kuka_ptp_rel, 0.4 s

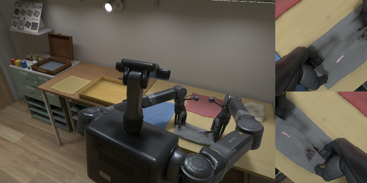R joints 95 25 -98 47 106 -88 10, 565 -206 798, -73 -1 -68, 65 26 -71, 16, tips 15 31 124, 21 62 125, 4 63 125, -13 63 122, -27 65 109. L joints 77 3 -59 50 69 -96 43, 541 -14 783, -71 -17 -68, -70 9 71, 17, tips 15 -31 124, 21 -62 125, 4 -63 125, -13 -63 122, -27 -65 110. Torso joints 199. Base. Camera -337 -272 1602, 71 46 -54, 54 -84 -1

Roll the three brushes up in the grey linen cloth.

R: PTP_REL {A1 0.08, A2 0.41, A3 0.02, A4 0.73, A5 -0.04, A6 0.04, A7 0.32}
R: GRIP(16.7)
L: PTP_REL {A1 -0.07, A2 0.10, A3 0.04, A4 0.45, A5 0.00, A6 -0.14, A7 0.30}
L: GRIP(16.6)
